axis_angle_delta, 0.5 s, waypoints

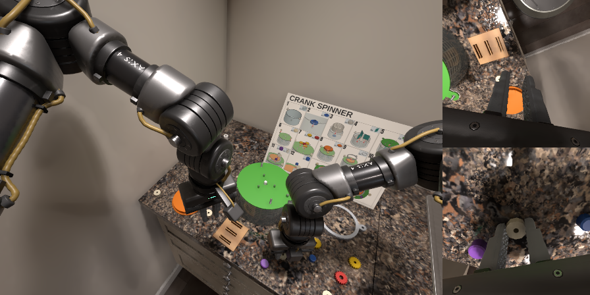R 385 -140 17, 0 0 -100, 18 -98 0, 23. L 380 71 212, 0 0 -100, -49 87 0, 18. Base. Camera 132 11 674, 72 9 -69, 13 -99 0

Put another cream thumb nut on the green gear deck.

right position: 0.0 0.0 9.8; rotation: 0.91 0.24 -0.33 0.1; gripper: 0.0
left position: 2.5 0.7 -3.1; rotation: 0.00 0.00 1.00 47.3; gripper: 4.0
base: 0.0 0.0 0.0
